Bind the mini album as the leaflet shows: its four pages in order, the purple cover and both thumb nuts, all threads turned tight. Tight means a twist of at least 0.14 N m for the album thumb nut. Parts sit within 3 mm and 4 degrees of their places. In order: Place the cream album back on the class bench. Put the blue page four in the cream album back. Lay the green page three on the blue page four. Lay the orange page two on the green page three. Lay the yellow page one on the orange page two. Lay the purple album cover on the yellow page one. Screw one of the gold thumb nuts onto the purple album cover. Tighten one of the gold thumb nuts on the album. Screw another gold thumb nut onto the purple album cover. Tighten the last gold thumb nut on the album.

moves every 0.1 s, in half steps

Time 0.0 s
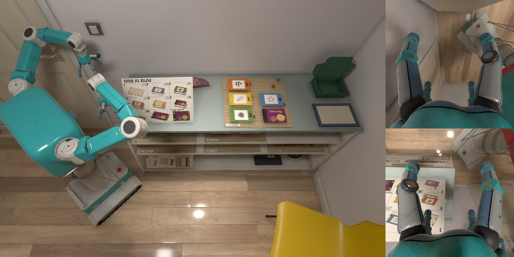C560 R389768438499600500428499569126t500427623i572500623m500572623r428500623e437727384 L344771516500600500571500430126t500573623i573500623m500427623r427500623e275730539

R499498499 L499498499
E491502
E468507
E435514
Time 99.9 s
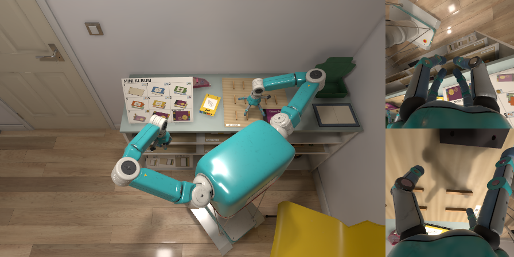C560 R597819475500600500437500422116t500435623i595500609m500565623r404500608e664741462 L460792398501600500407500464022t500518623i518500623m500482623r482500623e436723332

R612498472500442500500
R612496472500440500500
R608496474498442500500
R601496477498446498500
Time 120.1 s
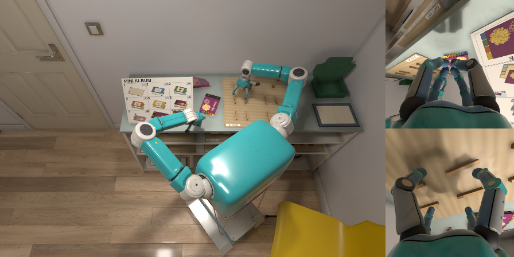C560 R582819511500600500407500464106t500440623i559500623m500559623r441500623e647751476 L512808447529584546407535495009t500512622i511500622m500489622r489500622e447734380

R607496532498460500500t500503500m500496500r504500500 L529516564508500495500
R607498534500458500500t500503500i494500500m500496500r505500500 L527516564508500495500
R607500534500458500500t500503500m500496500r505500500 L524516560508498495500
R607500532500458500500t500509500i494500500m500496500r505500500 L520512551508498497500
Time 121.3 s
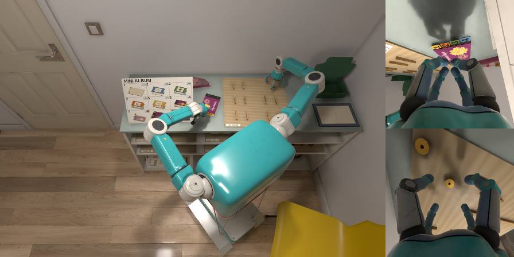C560 R639822530500600500458500409079t500454623i544500623m500546623r457500623e663747464 L521814469533578553409541498011t500513623i512500623m500488623r488500623e457745391

R500498498t500503500i499500500m500498500r501500500
Rt500503500i496500500m500495500r505500500
R502500500t500503500i497500500r503500500
R506502502t500511500i488500500m500489500r511500500
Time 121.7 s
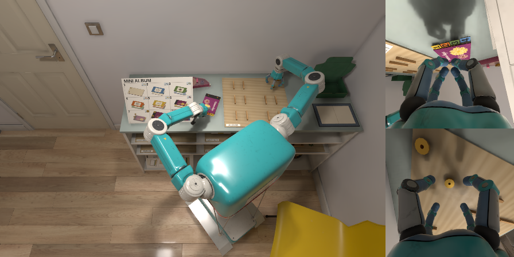C560 R639822530500600500458500409071t500457623i540500623m500542623r460500623e663747464 L521814469533578553409541498011t500513623i512500623m500488623r488500623e457745391

R508508503t500512500i488500500m500488500r512500500
R510516503t500512500i488500500m500488500r512500500
R510522503t500505499i497500499m500495499r504500499
R508522501t500511497i485500495m500484495r515500495
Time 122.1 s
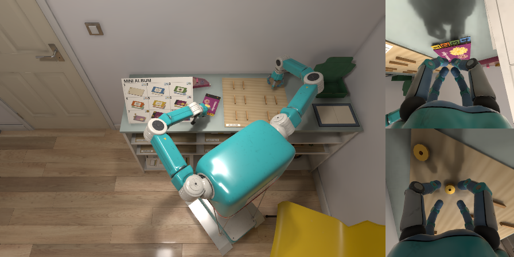C560 R641825531500600500458500409048t500469623i529500623m500531623r471500623e663749465 L521814469533578553409541498011t500513623i512500623m500488623r488500623e457745391

R504518500t500503500i497500500m500496500r503500500
R502512500t500503501i498500501m500497501r502500501
R502506500t500503500i497500500m500496500r504500500
Rt500513495i482500492m500481492r518500492
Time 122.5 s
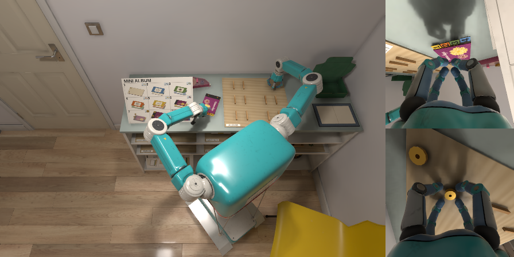C560 R642829531500600500458500409036t500475623i523500622m500524623r476500623e662751466 L521814469533578553409541498011t500513623i512500623m500488623r488500623e457745391

R500498498t500501500i501500500m500501500r499500500
Rt500500501i502500502m500501502r499500502
Rt500505503i508500504m500507504r493500504
Rt500509501r496500502
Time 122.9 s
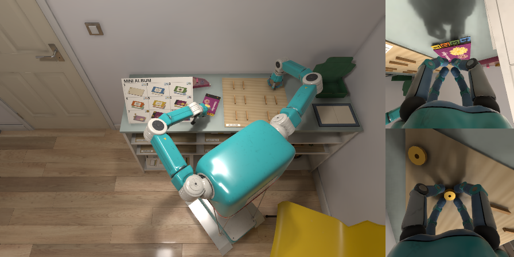C560 R642830531500600500458500409028t500480623i521500622m500521623r480500623e662751466 L521814469533578553409541498011t500513623i512500623m500488623r488500623e457745391

Rt500511501
Rt500501498i493500498m500493498r507500498
Rt500507495i481500493m500481493r519500493
Rt500502500i493500500m500493500r507500500
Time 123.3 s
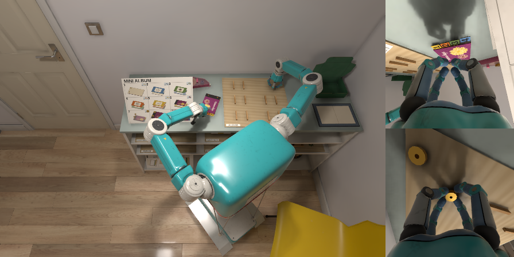C560 R642830531500600500458500409017t500487622i517500621m500518622r484500622e662751466 L521814469533578553409541498011t500513623i512500623m500488623r488500623e457745391

Rt500499500i493500501m500501500r506500501
Rt500507496i493500496m500489494r507500496
Rt500516489i481500487m500477485r520500487
Rt500521486i475500480m500471480r526500480
